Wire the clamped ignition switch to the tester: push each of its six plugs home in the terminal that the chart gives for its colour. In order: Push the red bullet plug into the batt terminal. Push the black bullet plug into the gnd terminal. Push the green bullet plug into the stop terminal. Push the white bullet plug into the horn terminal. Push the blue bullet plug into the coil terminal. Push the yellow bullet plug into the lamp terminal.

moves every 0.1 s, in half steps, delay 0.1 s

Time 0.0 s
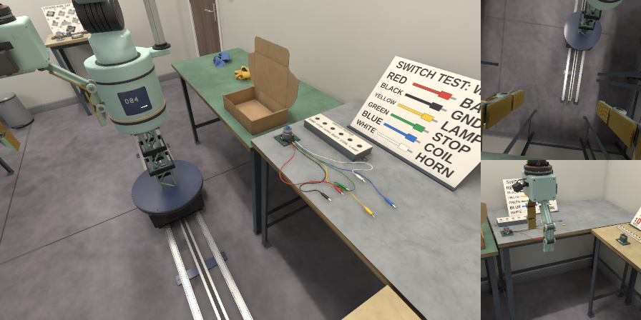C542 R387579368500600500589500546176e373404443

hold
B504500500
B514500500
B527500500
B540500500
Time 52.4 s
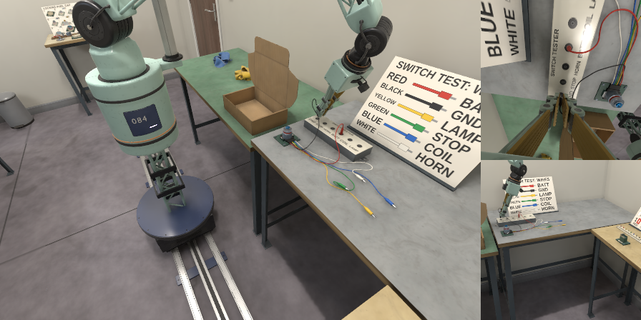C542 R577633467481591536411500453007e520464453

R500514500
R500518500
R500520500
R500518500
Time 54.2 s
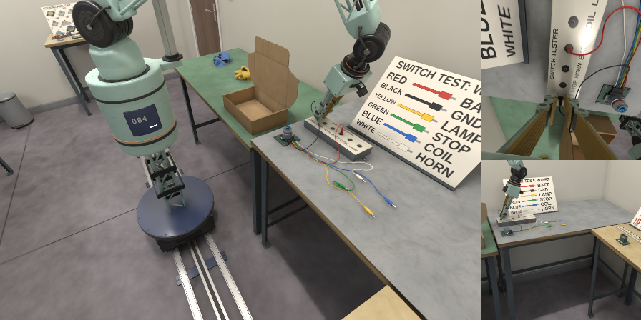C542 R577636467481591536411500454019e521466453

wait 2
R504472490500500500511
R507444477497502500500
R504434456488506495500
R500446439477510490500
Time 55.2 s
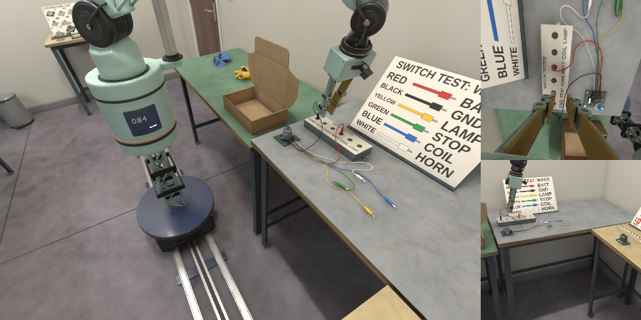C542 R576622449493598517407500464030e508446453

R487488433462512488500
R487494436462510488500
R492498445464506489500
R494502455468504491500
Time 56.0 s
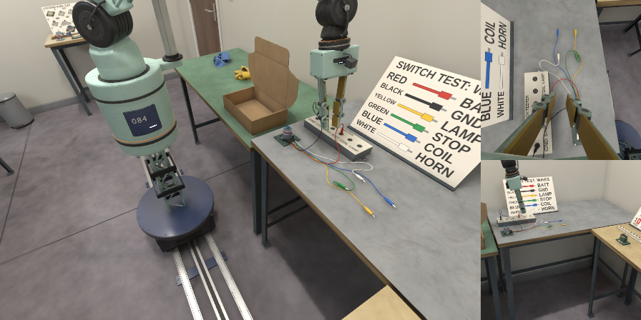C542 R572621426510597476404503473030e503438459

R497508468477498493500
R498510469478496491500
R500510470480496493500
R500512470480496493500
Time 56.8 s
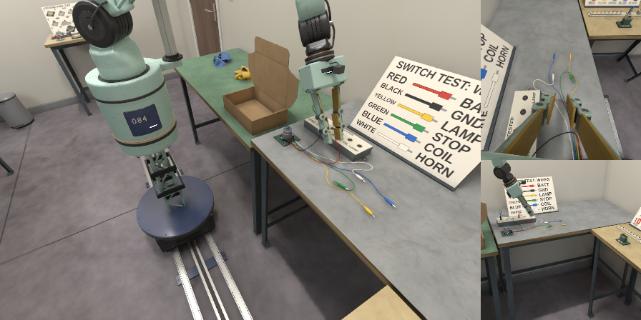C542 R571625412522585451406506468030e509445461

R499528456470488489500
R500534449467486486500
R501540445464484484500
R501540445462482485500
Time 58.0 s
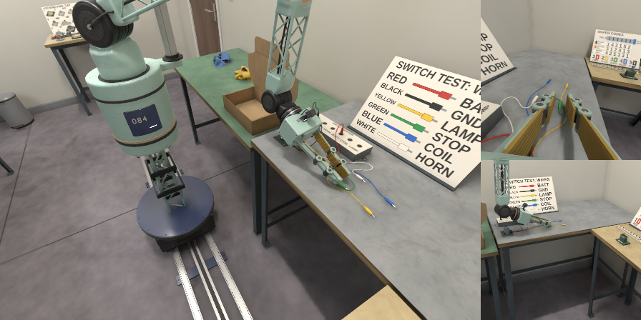C542 R570642386552541425418500443030e530489448

hold
hold
hold
R506508490500500500484
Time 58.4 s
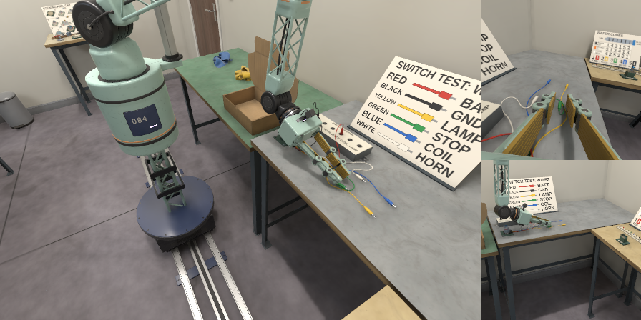C542 R570642386552541425418500443030e530490448

R512516484
R510520485
R505518494
R504510501
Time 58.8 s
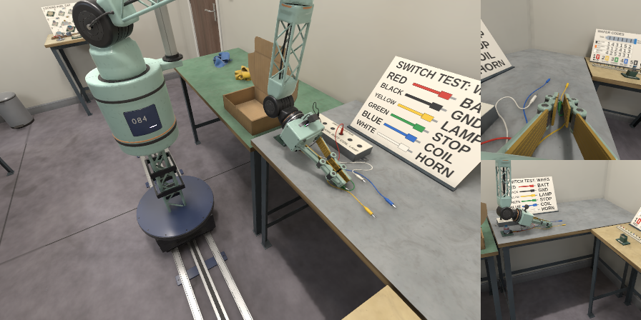C542 R572646383552541425418500443014e531493446

R507506507500500500500
R508502512
R508504512
R505502507
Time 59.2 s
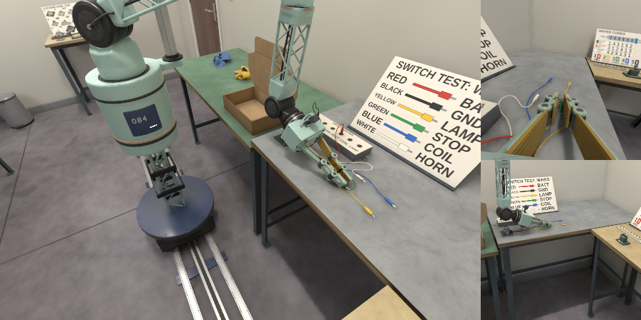C542 R574647385552541425418500443014e531494448

R502500504
hold
R500500500
hold
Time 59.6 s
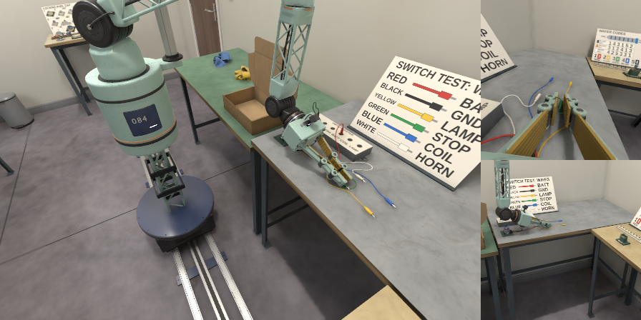C542 R574647386552541425418500443014e532494449

hold
hold
hold
hold
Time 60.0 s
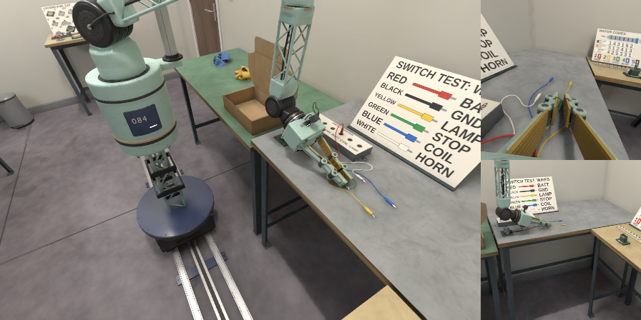C542 R574647386552541425418500443014e532494449

hold
R499502504500506500500
R498502509500514500500
R498504511499516501500
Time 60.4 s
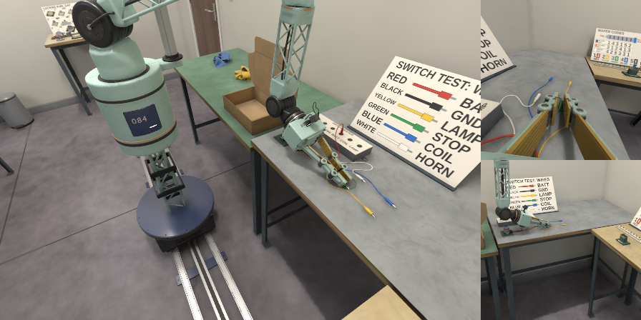C542 R574647386549541423415500447014e532494451

R499506510499514501500
R498506506500508500500
hold
hold
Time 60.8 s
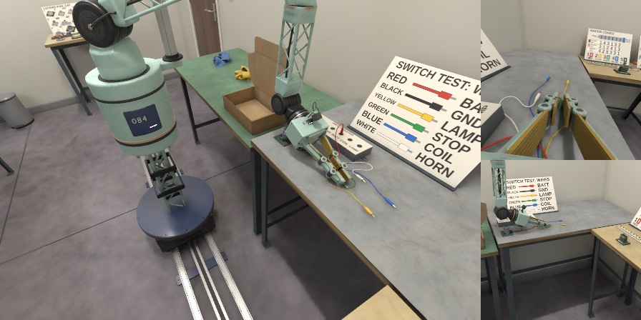C542 R573647387544540420412500452014e533495456

hold
hold
hold
hold
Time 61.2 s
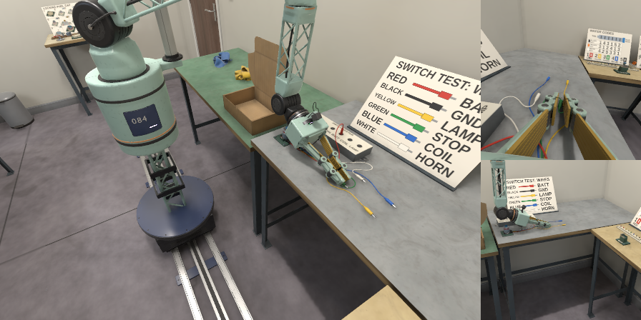C542 R573647387544540420412500452014e533496456

R499496501
R499490501501502501500
R499490504501506501500
R499496510500510500500
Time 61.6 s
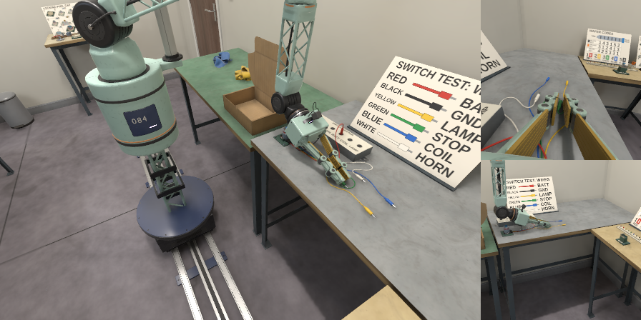C542 R573646388543541419412500453014e533494457

R499502507500508500500
R499506504
R499510499
R500510500
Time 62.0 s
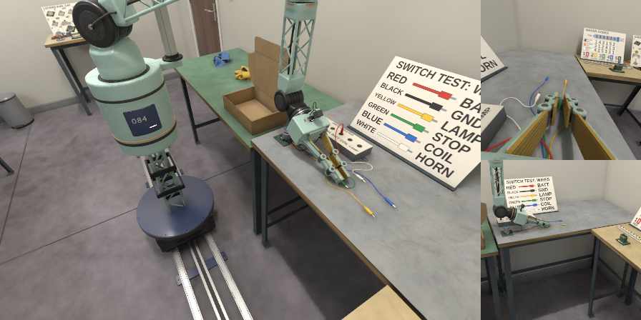C542 R573647389540541418410500456014e534495459

hold
hold
hold
hold
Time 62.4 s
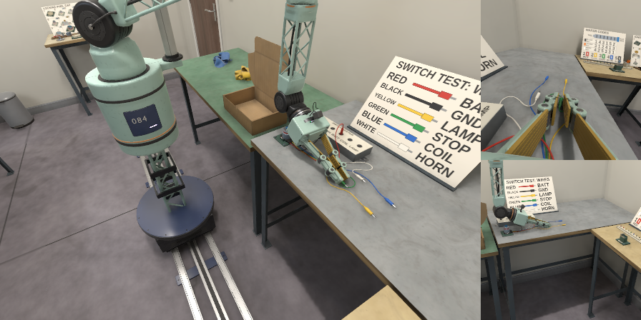C542 R573647389540540418410500456014e534495459

hold
R500504500500500500486
hold
hold
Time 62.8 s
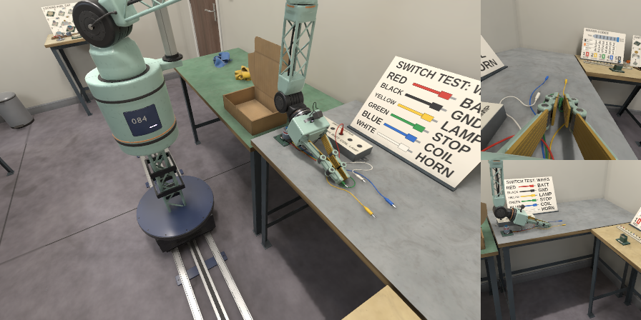C542 R573648389540540417410499457009e534496459

hold
hold
hold
R502480507509506502500
R504458517517510507500
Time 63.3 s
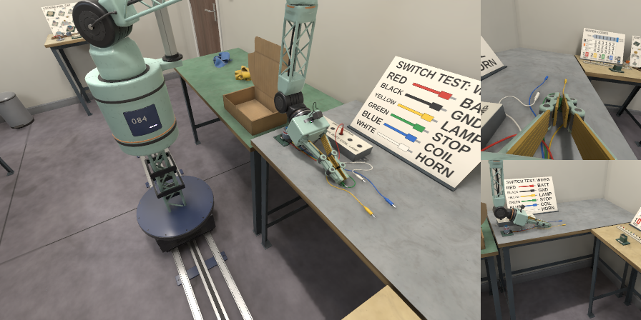C542 R573647389539540417410499457008e534494460

R498450536528512511500
R495458549536508513500
R491464556538506515500
R491466556538506515500
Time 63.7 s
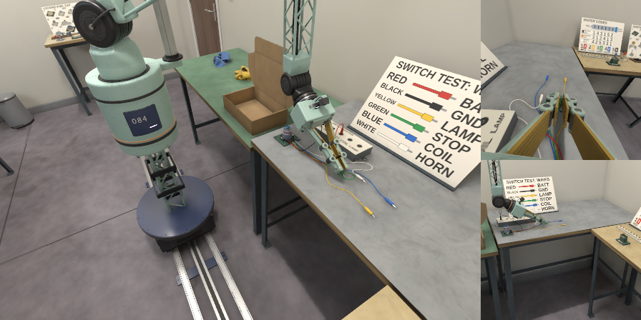C542 R572638397531557424407501463008e525471464

R491468556538506515500
R492468554541506514500
R492468552541506514500
R495470549539504513500
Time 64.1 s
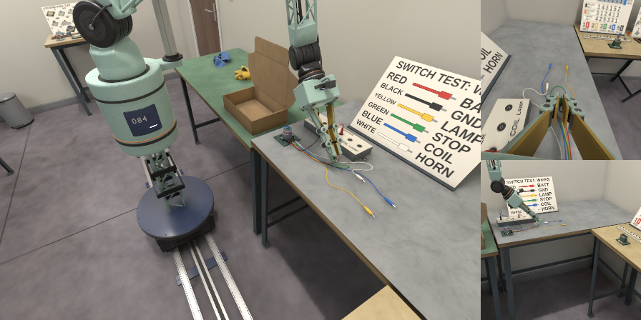C542 R570632408522577440406501467008e515452464

R494476543533504511500
R497478537529502510500
R498482533526502510500
R496486531526502510500
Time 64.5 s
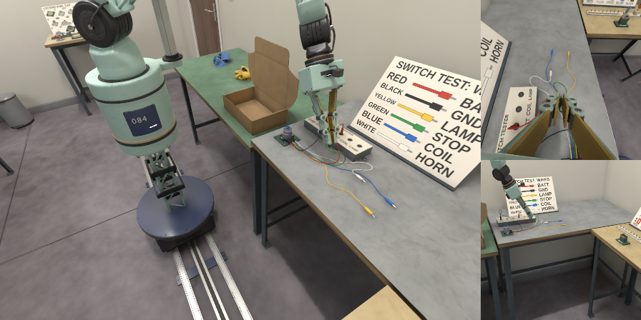C542 R569627417514589457405500469008e508443462

R498488530525502508500
R502488528523500507500
R502490528523500507500
R502492528525500508500
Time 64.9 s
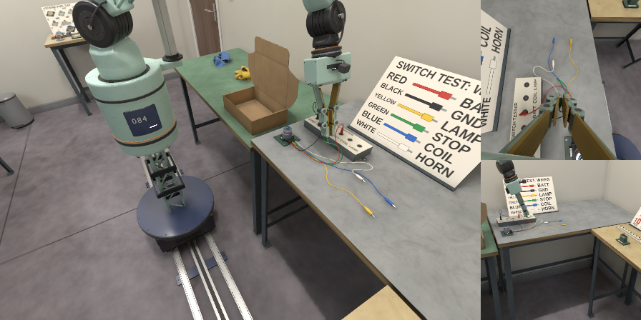C542 R569624424509595471404500470008e505440459

R503494530523500510500
R505494531525498508500
R507496538529496510500
R511496542533496511500
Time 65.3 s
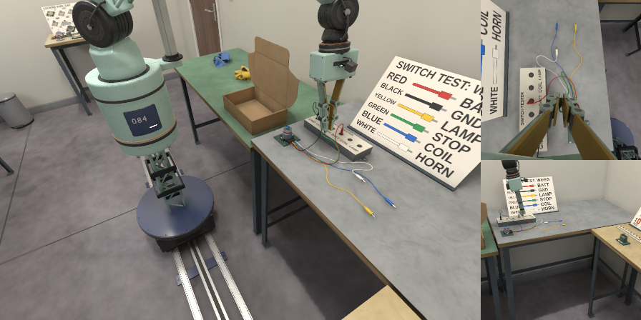C542 R570622430503599486405498470008e504440456

R517500547536494513500
R520504550538492515500
R523506550539492513500
R524508551540490512500
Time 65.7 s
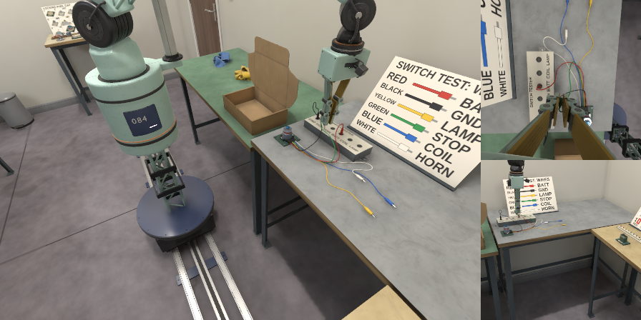C542 R573622440493599508407496465008e509448451

R527510551540490512500
R527512551540492512500
R524518548538492512500
R524522545536492511500
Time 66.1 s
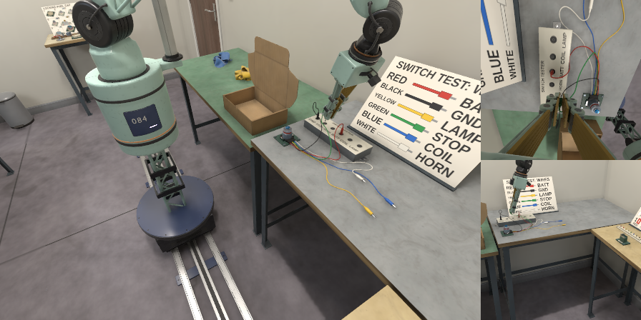C542 R579624451482593532410497457008e517462446

R516534533526494507500
R507544517516498503500
R500534506
hold
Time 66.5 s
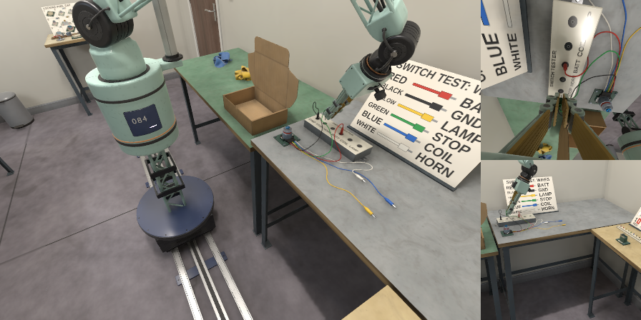C542 R582632457475586544412499453008e523476442

hold
hold
hold
hold
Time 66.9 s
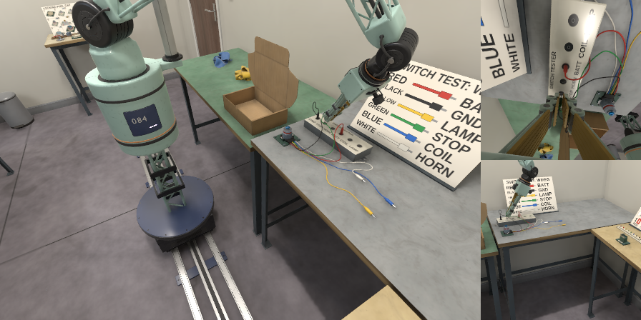C542 R582632457477586545411500454008e522475442

hold
R500502500501500496500
R501506499501500493500
R501508499
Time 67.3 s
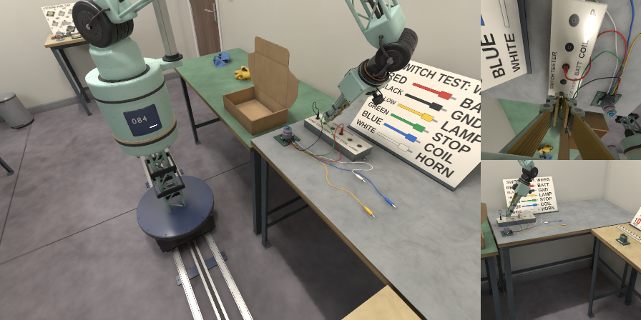C542 R582633457478587545411502454008e522474442

R500510500500500497500
R500512500
R500512500
R500516500
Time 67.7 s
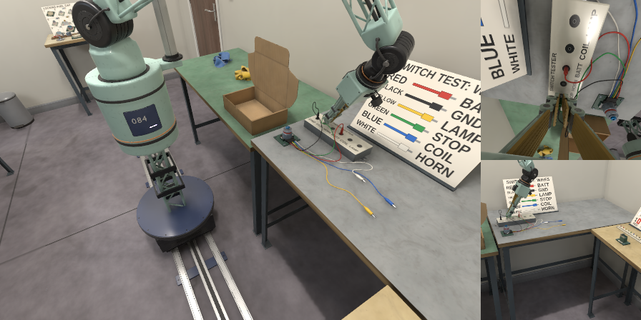C542 R582635456479587545412503453008e522475441

R500520500
R500518500
R500518500
R499516501
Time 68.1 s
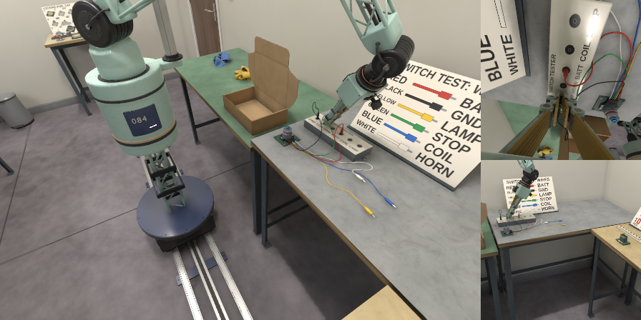C542 R582637456479586546412503454008e523477441

hold
hold
R500504500
R500498500
hold
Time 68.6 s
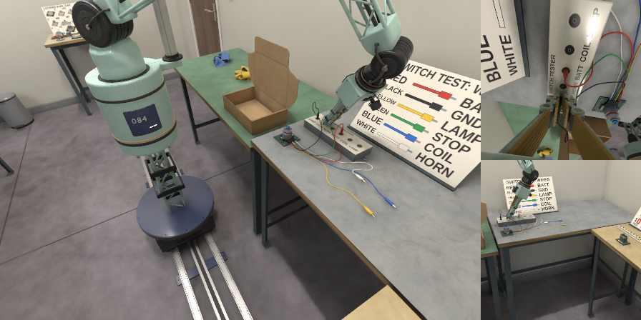C542 R582637456479586546411503454008e523477441

hold
R500500500501500501511
R500500500501500501500
hold
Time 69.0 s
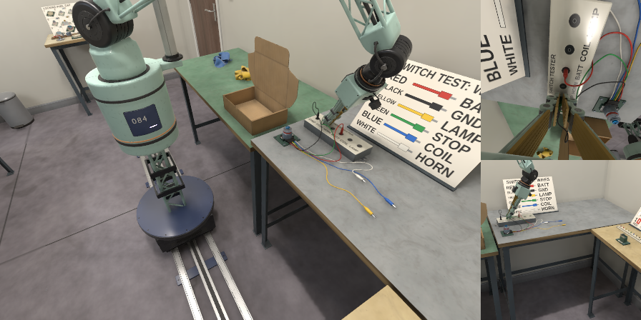C542 R582637456479587545411503454012e523477441

hold
hold
hold
hold
R505474488
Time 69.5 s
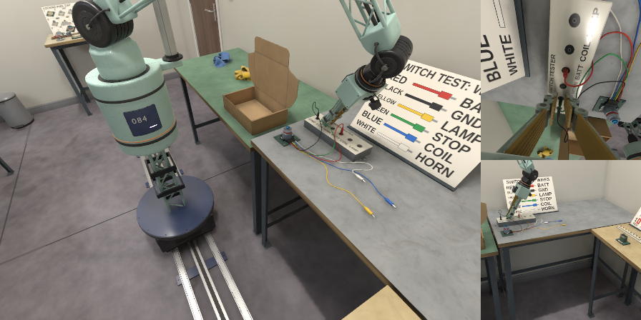C542 R582637457479587545411503454019e523477441

R510448474499500499500
R510432455488504495500
R505440443480508493500
R499452441471510490500
